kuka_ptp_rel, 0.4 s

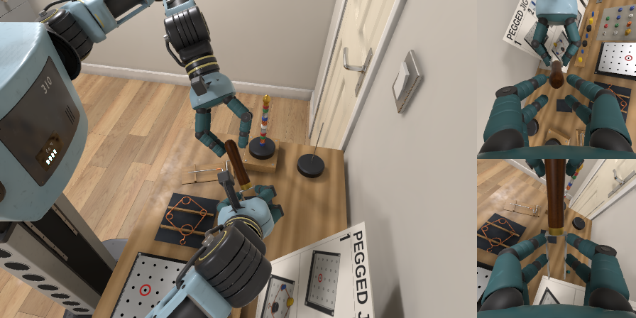R joints 49 54 -42 109 -77 66 -156, 486 -98 224, 15 78 -61, 92 12 37, 24, tips 18 -20 130, 19 20 130, -19 20 130, -19 -20 130. L joints 110 47 -97 124 -90 46 -99, 449 -7 288, 36 -61 -70, -92 -11 -37, 28, tips 19 22 131, 19 -22 131, -19 -21 131, -19 22 131. Torso joints 705. Base. Camera 457 -400 699, 1 65 -76, 100 0 1

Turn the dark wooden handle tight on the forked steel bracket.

R: PTP_REL {A1 0.08, A2 -0.01, A3 0.02, A4 -0.01, A5 0.03, A6 0.06, A7 0.05}
R: GRIP(9.6)
L: PTP_REL {A1 0.06, A2 -1.22, A3 1.07, A4 1.72, A5 -1.89, A6 1.08, A7 53.25}
L: GRIP(27.7)
